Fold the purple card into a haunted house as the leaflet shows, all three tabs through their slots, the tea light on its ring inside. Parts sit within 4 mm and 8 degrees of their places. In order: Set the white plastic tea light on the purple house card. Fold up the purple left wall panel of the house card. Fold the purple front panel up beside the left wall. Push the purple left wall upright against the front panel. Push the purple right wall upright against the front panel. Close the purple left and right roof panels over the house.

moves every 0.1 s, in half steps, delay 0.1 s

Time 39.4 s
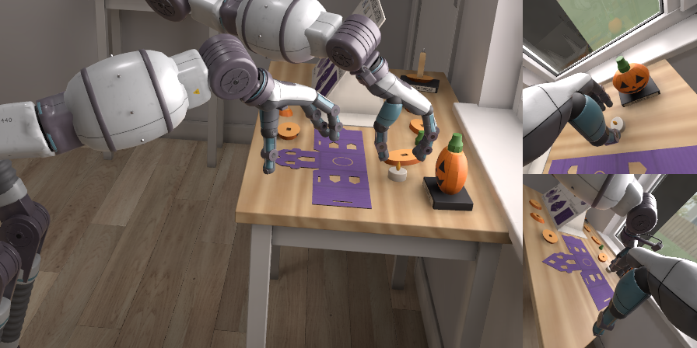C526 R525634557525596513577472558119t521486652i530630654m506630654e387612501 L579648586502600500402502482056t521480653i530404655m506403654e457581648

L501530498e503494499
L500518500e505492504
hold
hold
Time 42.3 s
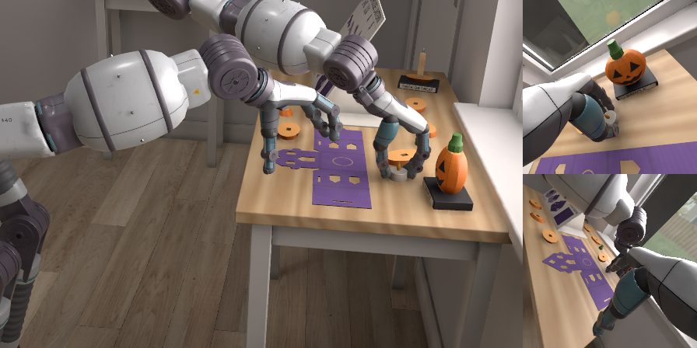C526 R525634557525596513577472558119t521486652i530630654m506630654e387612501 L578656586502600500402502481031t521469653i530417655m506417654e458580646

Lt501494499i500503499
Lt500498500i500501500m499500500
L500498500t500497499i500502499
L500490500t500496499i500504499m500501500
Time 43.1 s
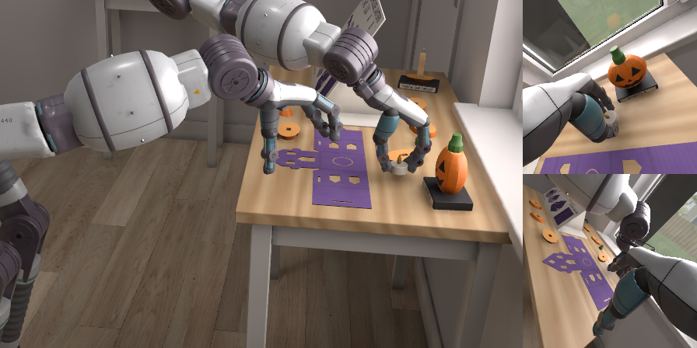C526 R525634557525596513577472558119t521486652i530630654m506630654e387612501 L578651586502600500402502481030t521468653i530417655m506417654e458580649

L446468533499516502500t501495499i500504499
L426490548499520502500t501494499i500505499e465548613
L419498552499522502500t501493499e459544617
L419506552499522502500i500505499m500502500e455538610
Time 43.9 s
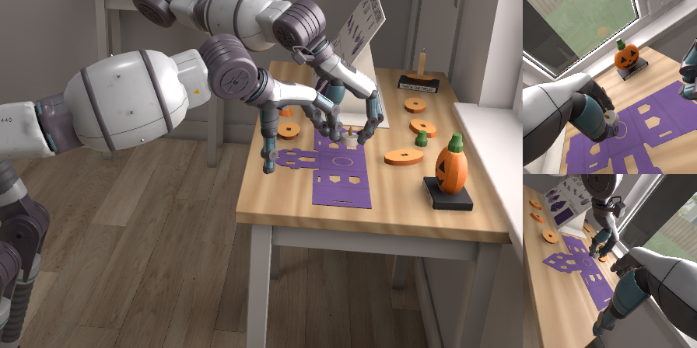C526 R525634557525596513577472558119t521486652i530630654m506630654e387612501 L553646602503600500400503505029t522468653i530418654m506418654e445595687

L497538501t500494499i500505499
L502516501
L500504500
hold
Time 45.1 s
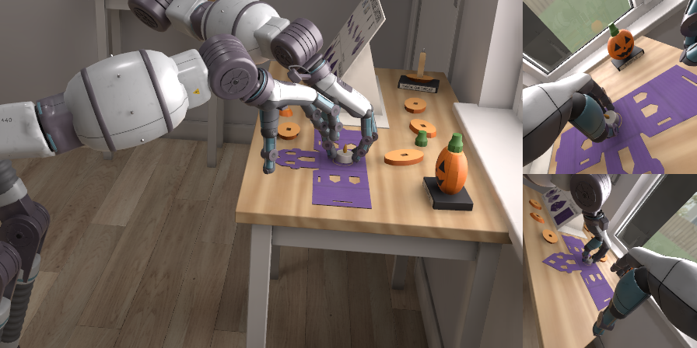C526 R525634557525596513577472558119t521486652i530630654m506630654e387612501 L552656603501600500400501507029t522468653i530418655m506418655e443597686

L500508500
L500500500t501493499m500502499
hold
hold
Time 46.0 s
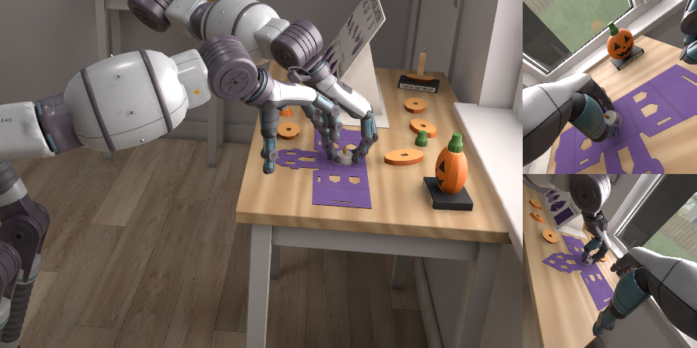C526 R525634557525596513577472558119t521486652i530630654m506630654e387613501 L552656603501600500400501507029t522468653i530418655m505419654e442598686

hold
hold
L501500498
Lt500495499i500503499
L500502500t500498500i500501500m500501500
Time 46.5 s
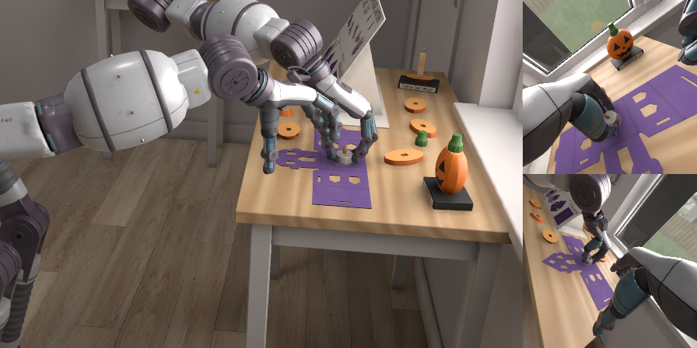C526 R525634557525596513577472558119t521486652i530630654m506630654e387612501 L552656603501600500400501507029t522468653i530418655m505419654e442598686

Lt500501500i500499500m500499500
hold
Lt500501500i500499500m500499500
Lt500501500i500499500m500499500
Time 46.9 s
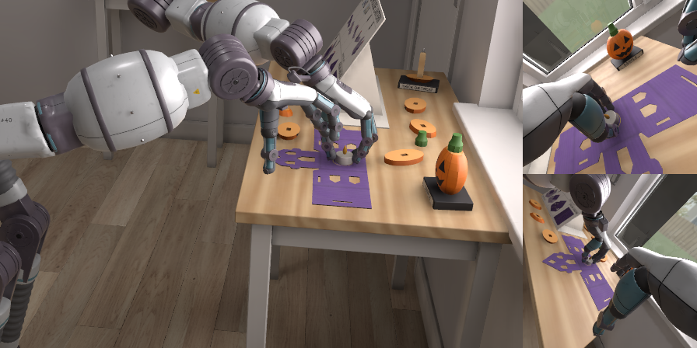C526 R525634557525596513577472558119t521486652i530630654m506630654e387612501 L552656603501600500400501507032t522470653i530417655m505418654e442598686

Lt500503500i500497500m500497500
Lt500507500i500493500m500492500
Lt500508500i500491500m500491500
Lt500505500
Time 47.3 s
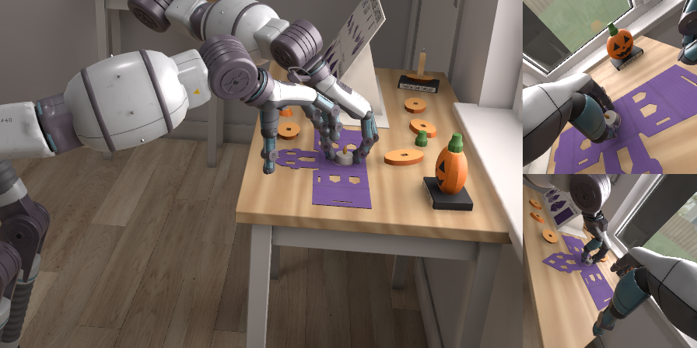C526 R525634557525596513577472558119t521486652i530630654m506630654e387613501 L552656603501600500400501507038t522472653i530414655m505414654e442598686

Li500497500
hold
R501500503 L500496500
R502502513 L500484500
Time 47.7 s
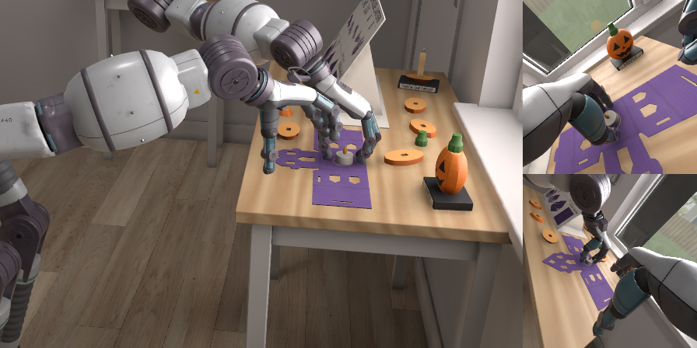C526 R525634557525596513577472558119t521486652i530630654m506630654e387612501 L552656603501600500400501507050t521477653i530407655m505408654e442598686

R506506529 L499470502t500498500i500501500m501501500
R509512551 L498464518498500499500
R514516569500498500500 L496466541496500501500
R517522581 L494482574492500500500
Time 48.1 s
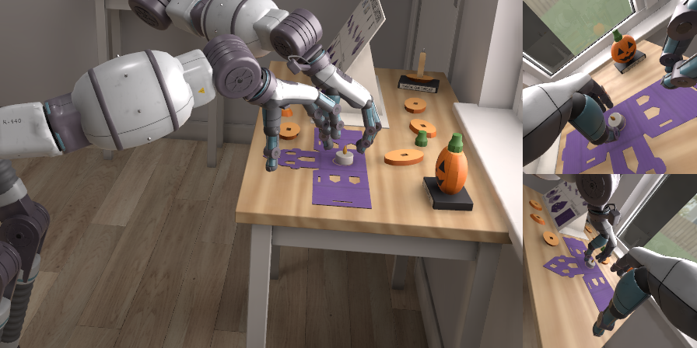C526 R526636565525596513577472558119t521486652i530630654m506630655e389614505 L552650605502600500400502507047t521476653i530408655m506408654e443597688

R520526584 L494500599490500499500e467498586
R519536579498500499500 L491512596492500500500e466496582
R518536569 L494504572494500500500
R514532548 L498502535
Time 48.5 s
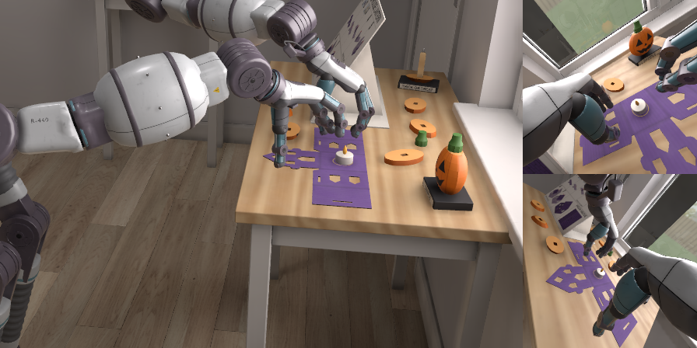C526 R531642582524596513576473559119t521486652i530630654m506630654e395617516 L551649624503600494400503507047t521476653i530408655m506409654e437597704

R510524528 L499502510
R507510513 L501500498500500500500
L500500500
hold
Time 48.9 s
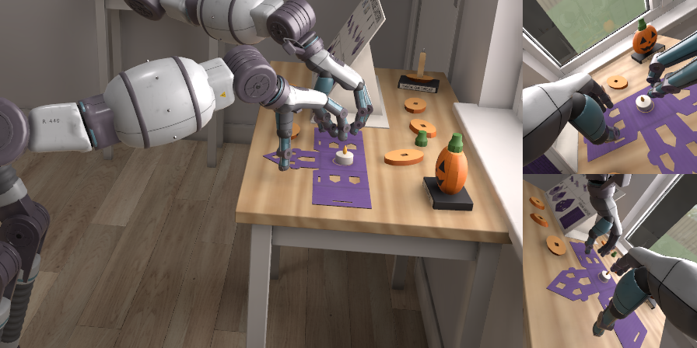C526 R533646588525596512576473559119t521486652i530630654m506630654e397618522 L551649626502600493400503507047t521476653i530408655m506409654e435596708

hold
hold
Lt500504501i499495501m500505498
Lt500514502i497487502m500521485
Lt500528501i494472501m501535460
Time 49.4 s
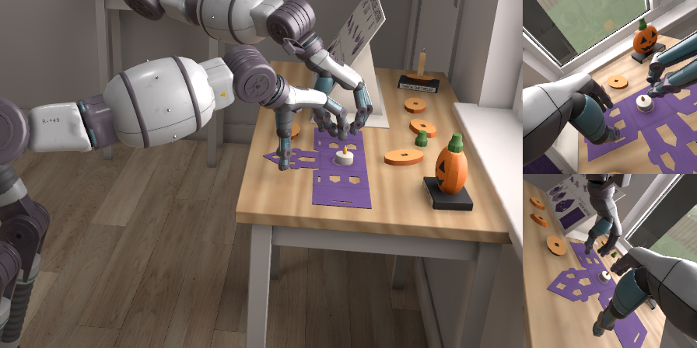C526 R532646588525596512576473559119t521486652i530630654m506630654e397618522 L550649627502600493400503507047t521476653i530407655m506409654e435596708

Lt500530499i493472498m502530449
Lt501521498m502515457
Lt500513497i497490497m501503477
Li499492497m501500490
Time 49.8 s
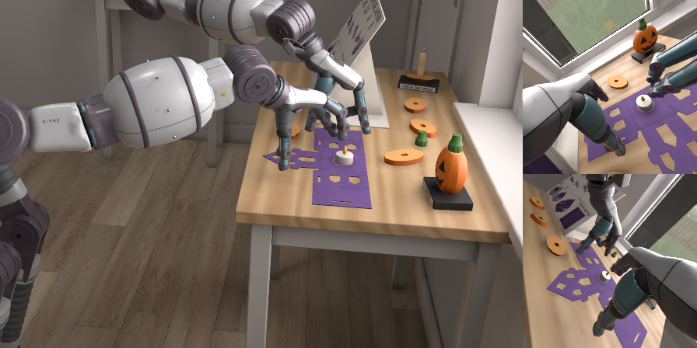C526 R532646588525596512576473559119t521486652i530630654m506630654e397618522 L550649627502600493400503507075t521508654i523379655m508445603e435596708

hold
hold
L504510499t500496501i500504500
L506518500t500493501i500507500
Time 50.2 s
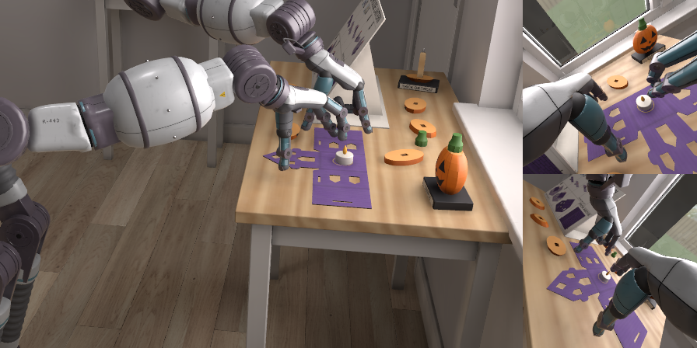C526 R532646588525596512576473559119t521486652i530630654m506630654e397618522 L550649627502600493400503507083t521514652i522376654m509445593e435596708

R500502500 L509524499t500490501i500508500
L509520499t500489501i500507499
L504512499t500489500i500507499
Lt500489500i500509500
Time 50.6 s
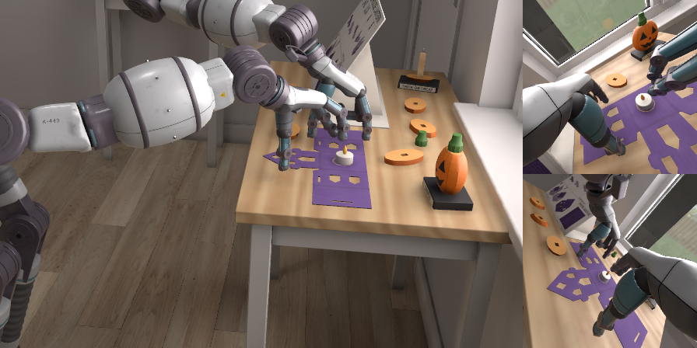C526 R532646588525596512576473559119t521486652i530630654m506630654e397618522 L552654626502600493400503507067t522503653i522386655m509445593e435597706

Lt500489500i500510496
Lt500491498i500511490
Lt500490492i501510485
Rt509505502i500504499m500501500 Lt502490486i503509484
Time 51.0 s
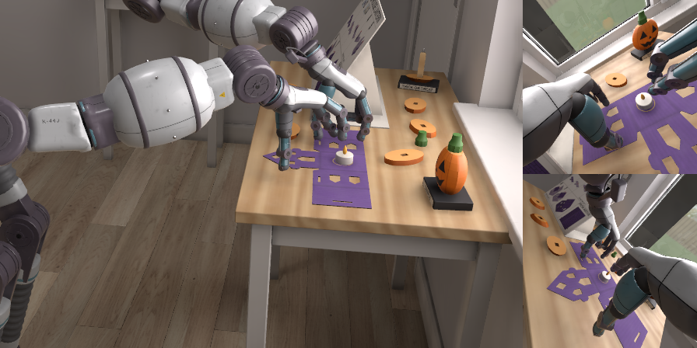C526 R532646588525596512576473559119t521486652i530630654m506630654e397618522 L552654626502600493400503507047t522490653i522399651m509445593e435597705

Rt546532501i502518492m500511498 Lt502490482i502509490
Rt572569484i504530484m500528494 Lt502493487i502509496
Rt564600459i506537475m500549479 Lt500493493i501510499
Rt516608442i506531474m501546475 Lt500491498i501506500
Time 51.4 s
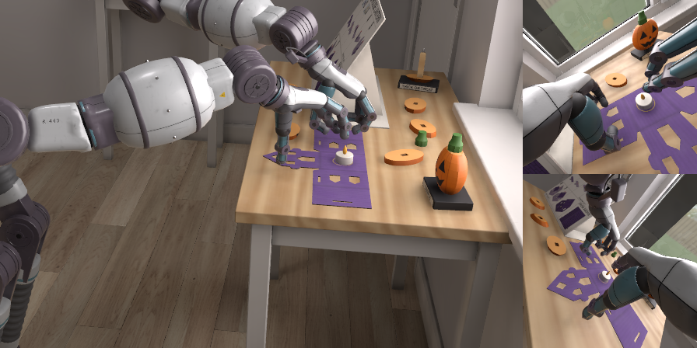C526 R532646588525596512576473559110t565514653i532645647m506642653e397618522 L552654626502600493400503507028t524477636i525411636m509445593e435597706

Rt481580452m501523485 Lt500491499i501506499
Rt477540476i502507493m501511489 Lt500493500i500504500
Rt486513493i501503497m500502497 Lt500494500
Rt494496508i502492507m500467520 Lt500503500i500501500
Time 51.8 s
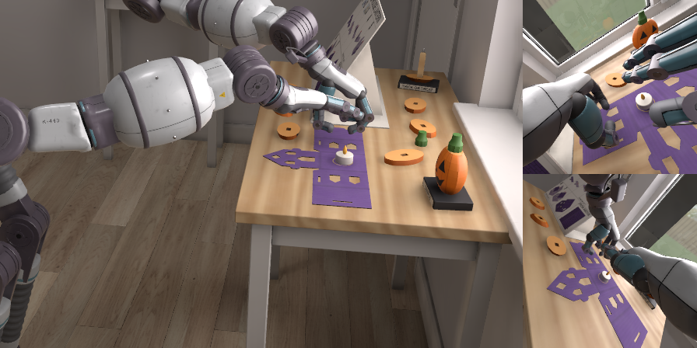C526 R532646588525596513576473559035t581623594i537672626m506684631e397618522 L552654626502600493400503507014t524467633i526420635m509445593e435597706

Rt489486517i503481515m500397520 Lt500502499i500503499m500500497
Rt479478520i502467522m501368471 Lt500502499m500501496
Rt471477515i502474515m501402434
Rt478485507i500483508m501462433 Li500501500m500500496
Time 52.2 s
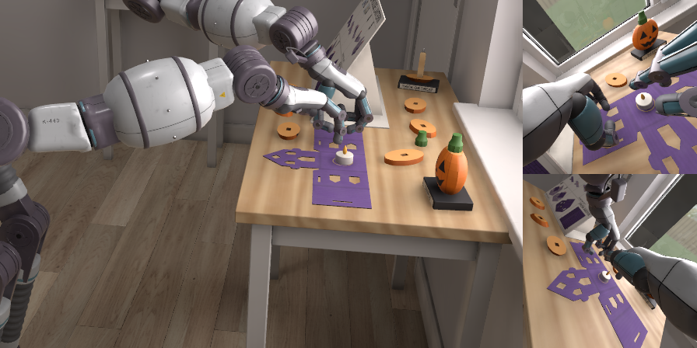C526 R532646588525596512576473559000t567612611i540654641m507588648e397618522 L552654626502600493400503507013t524468633i526422635m509445590e435597706

Rt488492502i500493503 Lt500499500
Rt496497501m500500489
Rt500498500i500499501m500500497 Lm500500499
R500514508 L504510501t501497499i501502499m500500498
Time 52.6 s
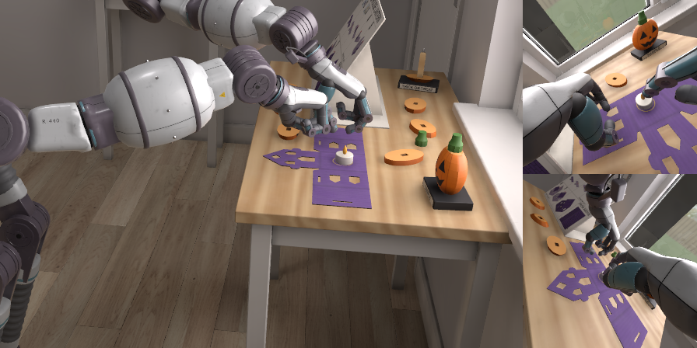C526 R532646588525596512576473559000t544597617i540636649m508550582e397618522 L552654626502600493400503507012t524467633i526423635m509445586e435597706

R500538521t500499500 L508522500500498500500t500499501i499498501m499500507
R497558529 L511532499t500496501
R501560525 L510530501t500499500i500499500m500500506
R501550517e493510523 L506522500t500498500i500499500m500500502
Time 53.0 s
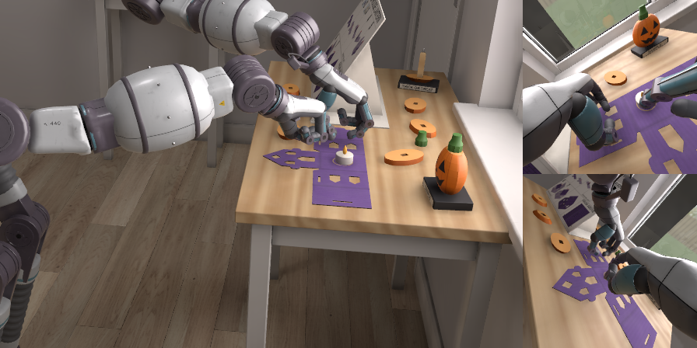C526 R532653592524596513576473559000t544596617i540636650m508550581e396620525 L553658626502600493400503506010t524465633i526422635m508446591e435598704

R500536508e493508515 L501516498t500499500
R497522501e494504505 L498510499
Re498500499
hold
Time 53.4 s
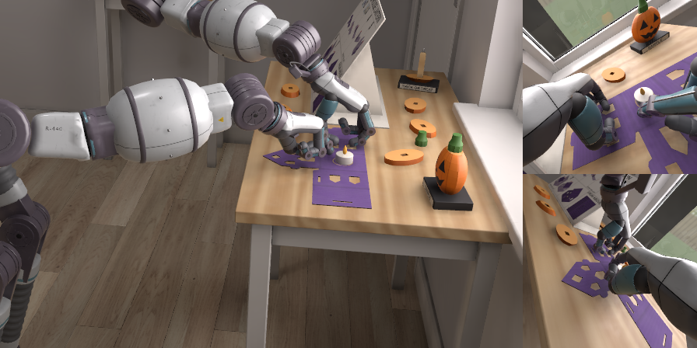C526 R532662594525596513576473559000t544596617i540636650m508550581e395621529 L554662626502600493400503506008t524463633i526422635m508446593e435599702

hold
hold
hold
hold
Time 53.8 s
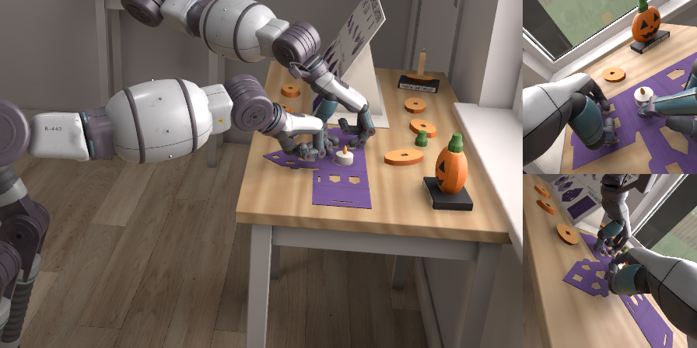C526 R532662594525596512576473559000t544596617i540636650m508550581e395621528 L554662626502600493400503506008t524463633i526421635m508446593e435599702

L500502500
L500504500
L500504500
L500504500
hold
Lt500499500i500502500
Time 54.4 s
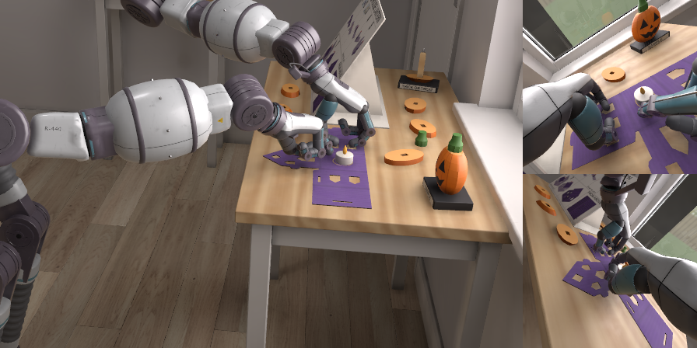C526 R532662594525596512576473559000t544596617i540636650m508550581e395621528 L554662626502600493400503506008t524462633i526421635m508446593e435599702

Lt500496500i500505500
hold
Li501505500
Lt500497500i501505500
Lt500502500i500501500
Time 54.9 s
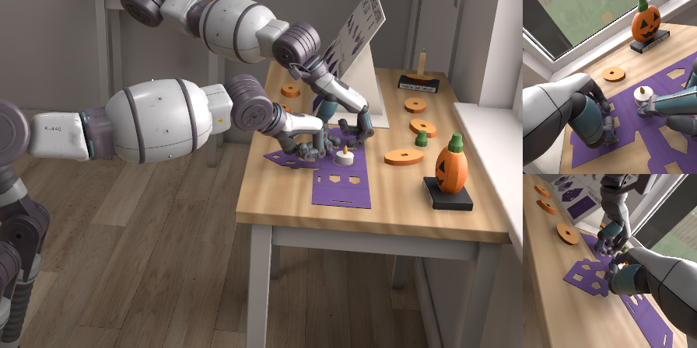C526 R532662594525596512576473559000t544596617i540636650m508550581e395621528 L554662626502600493400503506002t524459633i527426636m508446593e435599702

L500504500t500499499i500503498m500500498
Lt501496498i501505497m500501496
Lt501494498i501506497
Lm500500496
Lt500492498i501507497m500500496
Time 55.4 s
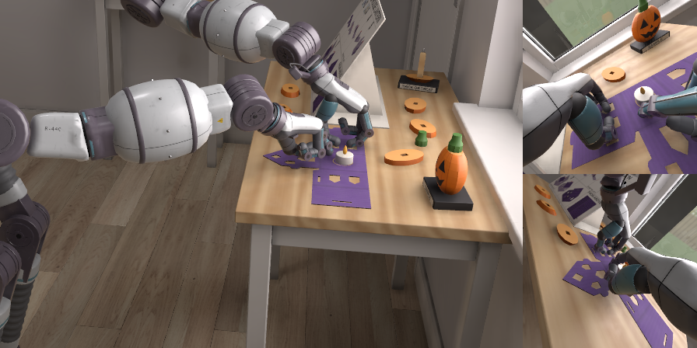C526 R532662594525596512576473559000t544596617i540636650m508550581e395621528 L554663626502600493400503506002t524460633i527427635m508447590e435599702

Lm500500496
Lm500500496
R502502501
R502508501 Lt501493497m500500496
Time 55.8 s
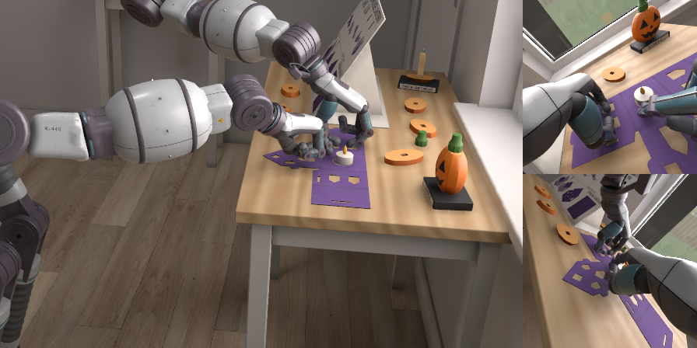C526 R532662594525596512576473559000t544596617i540636650m508550581e395621528 L554662626502600493400503506002t524459633i527427636m508446585e435599702

R502514501502500501500
R499518497 Lm501500497
R497518497 Lm500499498
L501502498503500499500
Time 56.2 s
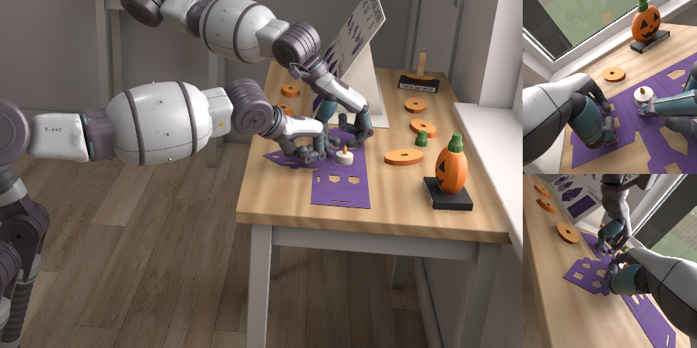C526 R532664594525596514576472559000t544596617i540637649m508550581e395621528 L554662626502600493400503506002t524459633i527427636m509446581e435599702

R500512500497500501500i500496501 L501498498506500500500i502508496m500498498
Ri500495502 L501492496511500499500
Ri500494502 L500486494515500498500
L501482490517500499500
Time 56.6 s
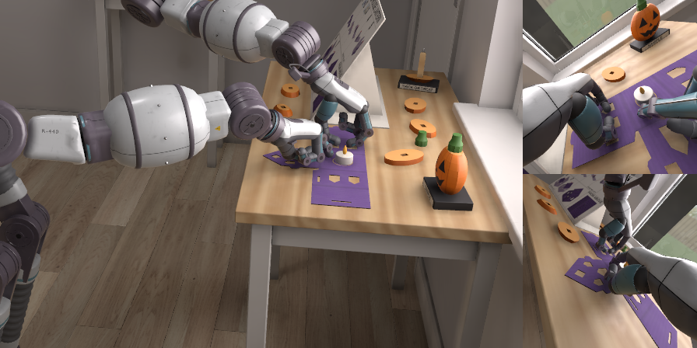C526 R532664594526595515575470558000t544596617i540639648m508550581e394622528 L554662626503600497400503506003t524459633i527427636m509444579e436599701

Ri500494502 L500480485519500500500
Ri500493503 L501480484521500498500
L500480481521500498500
L500482479521500498500
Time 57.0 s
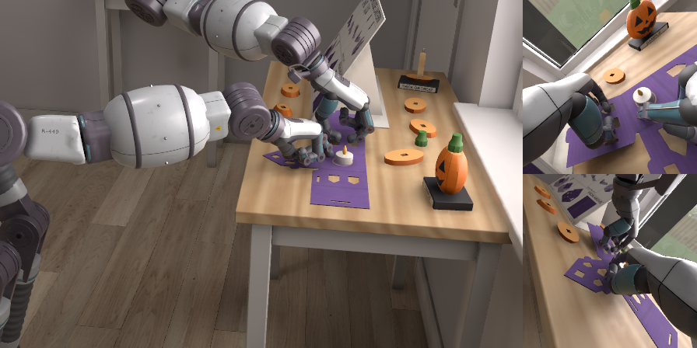C526 R532664594527595515575470558000t544596617i540638648m508550581e394622528 L554658625504599511400503506003t524459633i527426636m509444579e439597697

Ri500493503 L499484477521502498500
L499488477519502500500
L501490484519500500500t501496499i500504499
Ri500492503 L502492486515500498500t500497500i500503500
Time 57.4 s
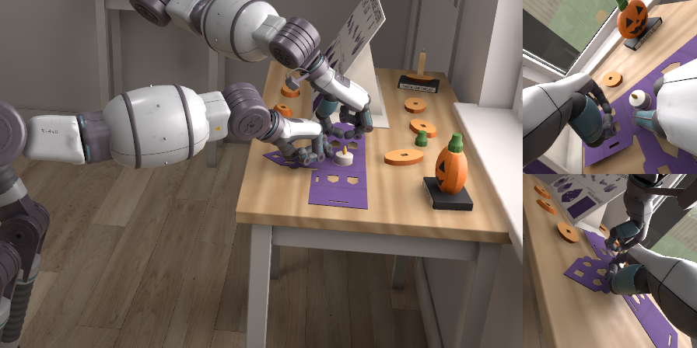C526 R532664594527595515575470558000t544596617i540638649m508550581e394622528 L554655622505597526400503508000t525453630i529434632m509444579e443596692

L500496492511500499500t499502503i499498504m500502514
Ri500491503 Lt499499502i499500503
Lt500497502
hold
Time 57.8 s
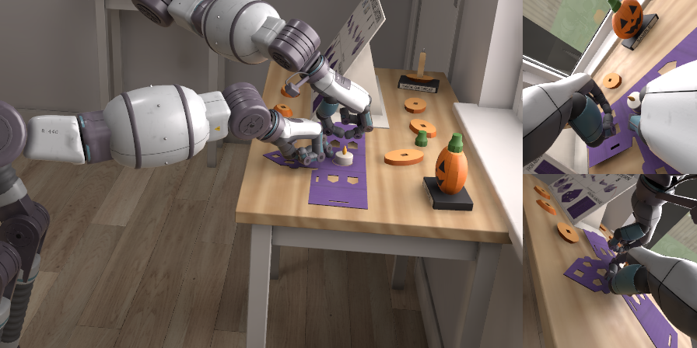C526 R532664594527595515575470558000t544596617i540637649m508550581e394622528 L554654620506594533400504508000t524453633i528433635m509447589e445595688

R500502500500500500500 Lt500499499i500502499
Lt500497498i501505498m500499498
Ri501493502 Lt501494496i502508496m500501496
Lt501493497i502508496m500500496
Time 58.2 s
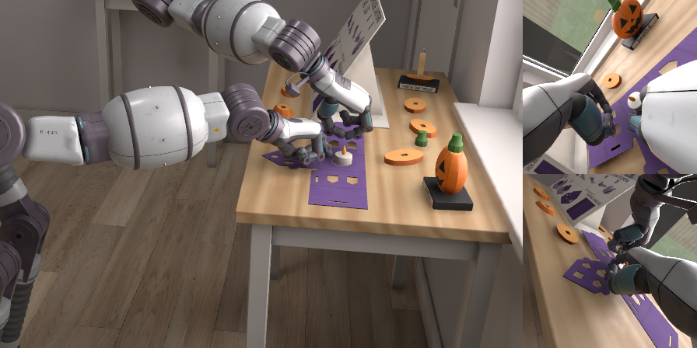C526 R532664594528595516575468558000t544596617i540634650m508550581e393622528 L554654620506594533400503508000t524451633i528434635m509446592e445595688

Ri500495501 Li501507496m500500496
Ri500496501 Lt500496498i500504498m500500496
R499508497i500497501 L501502504491500501500t500499498i500500498m500500499
R499510497 L501504511480502502500t500506500i499492500m500500503
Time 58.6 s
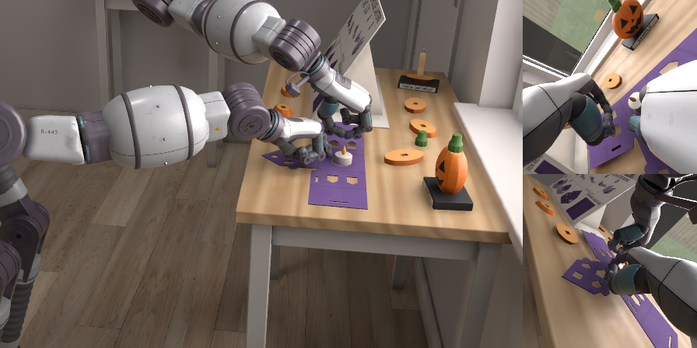C526 R532664594528595516575468558000t544596617i541633650m508550581e394622528 L554653620506594533400504508000t524451633i528436635m509446587e445595688

R498510499i499497501 L502506520472502502500t500512501i498486500m499500507
R498510499 L501508523465502504500t500512502i498486501
Ri499497501 L503506524461502503500t500508501m500500503
L503508524463502503500t500503500m500499501
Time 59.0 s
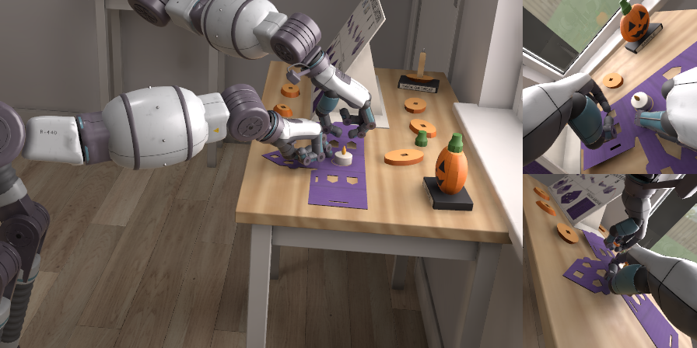C526 R532664594528595516575468558000t544596617i540635650m508550581e393622528 L554654623504599515400503509005t524460633i526424635m508446592e440597695

L503514518472502504500
L503518511480502502500t500499500i500501500
L501524504i500501500
L501526503
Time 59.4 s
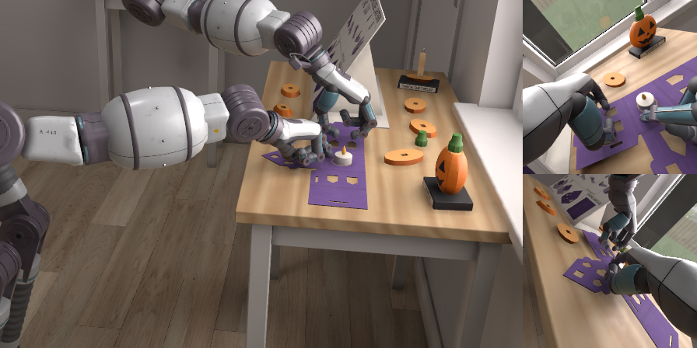C526 R532664594528595516575468558000t544596617i540636649m508550581e393622528 L554657625502600494400503509010t524463633i526420635m508446593e436599702

Ri499496502 L500522500
L500516500e500500500
L500512500e501498503
hold
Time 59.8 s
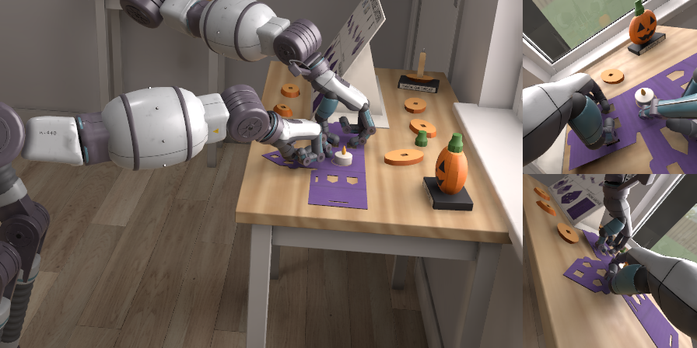C526 R532664594528595516575468558000t544596617i540636650m508550581e393622528 L554661626502600493400503509009t524462634i526421635m508445593e435599701

hold
hold
hold
hold
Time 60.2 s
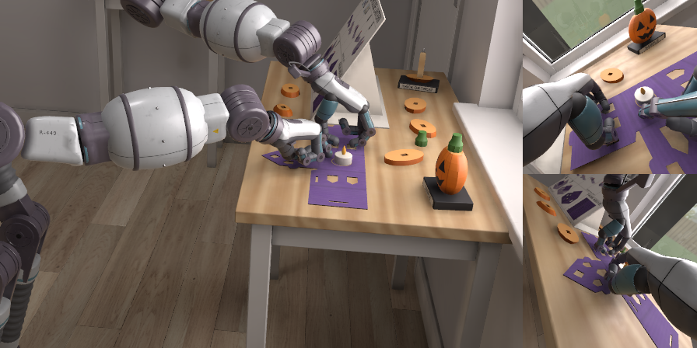C526 R532664594528595516575468558000t544596617i540636650m508550581e393622528 L554662626502600493400503509009t524462633i526421635m508445593e435599702

L502502501
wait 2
Ri500496501
hold
L503504499
L503506499
L500506500
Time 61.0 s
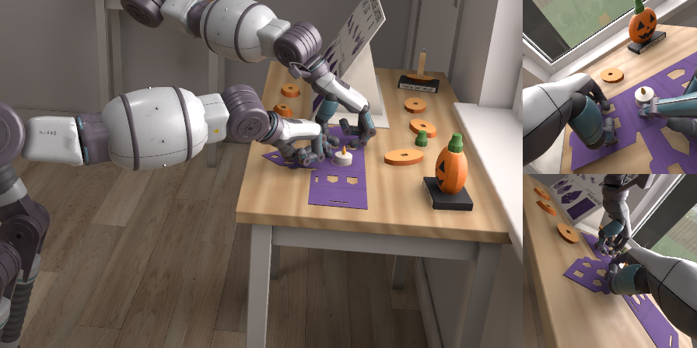C526 R532664594528595516575468558000t544596617i540636649m508550581e393622528 L554662626502600493400503509008t524462633i526421635m508445593e435599701

hold
L500506500i500501500
Ri500496502 Lt500497500i500505500
hold
Lt500497500i500505500
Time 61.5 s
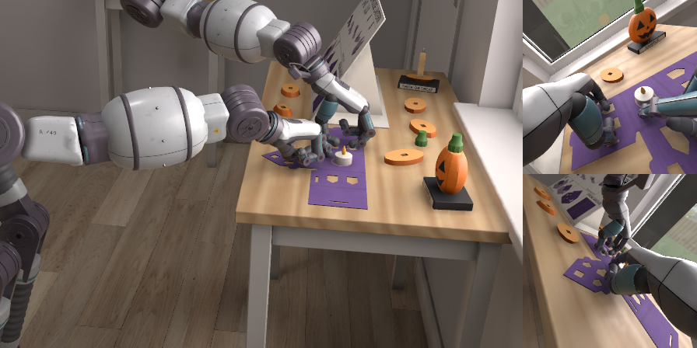C526 R532664594528595516575468558000t544596617i540636649m508550581e393622528 L554662626502600493400503509006t524461633i526423635m508445593e435599701

L502504501t501502500i501505500
Li501505500
Li500505500
Li500505500
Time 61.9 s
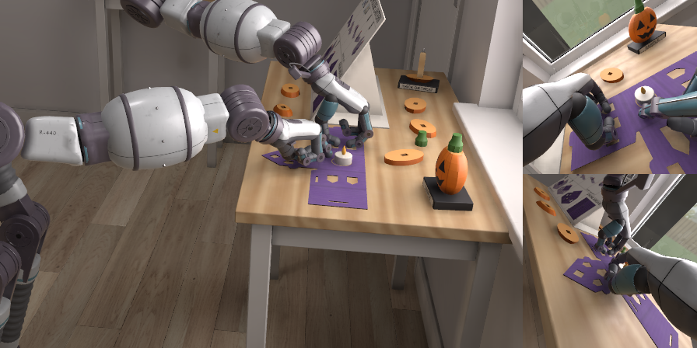C526 R532664594528595516575468558000t544596617i540636650m508550581e393622528 L554662626502600493400503509003t524461633i527429635m508445593e435599701

Lt500497500i500501499
L498506499t500495499i500502498m500500497
Lt500494499i501503498m500501496
hold
Li501505498m500500496
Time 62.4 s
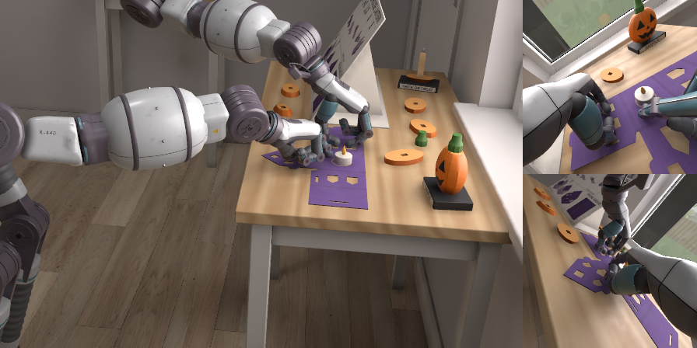C526 R532664594528595516575468558000t544596617i540636650m508550581e393622528 L554662626502600493400503509003t524460633i527429635m508446590e435599701

Lt500495499i501506498m500500496
Ri499496501
Lt500494498i501507497m500500497
L501504498502500501500t500493498m500500497
